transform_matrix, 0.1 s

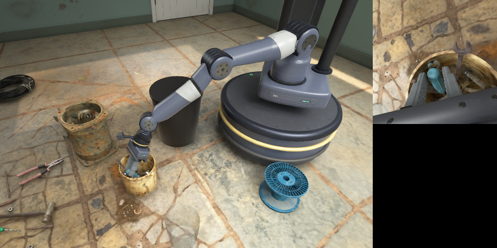R 592 -533 141, 49 -23 -84, -62 -76 -16, 30. Camera 1075 -112 889, -72 -26 -64, -34 94 0
matrix: 0.605 -0.625 0.493 0.592 -0.600 -0.765 -0.233 -0.533 0.523 -0.155 -0.838 0.141; gripper: 0.030

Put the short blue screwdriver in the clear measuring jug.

matrix: 0.605 -0.625 0.494 0.592 -0.600 -0.765 -0.233 -0.533 0.523 -0.155 -0.838 0.140; gripper: 0.000
